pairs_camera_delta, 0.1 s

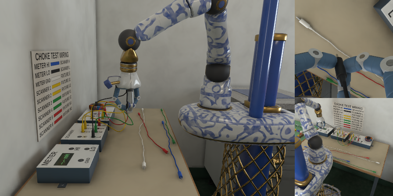R -74 45 826, -5 95 32, -29 -32 90, 5, tips 0 -19 134, 6 4 133, -5 3 133. Base. Camera 1210, 3 -98 -21

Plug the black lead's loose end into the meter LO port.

position x=-51 y=+0 z=-18 rotation rx=+2.8 ry=-0.1 rz=+0.8 grip=-5 thumb thumb_x=+0 thumb_y=+12 thumb_z=-7 index index_x=-14 index_y=-8 index_z=-11 middle middle_x=+14 middle_y=-8 middle_z=-11 | base forward=+0 left=+0 turn_left=+0.0
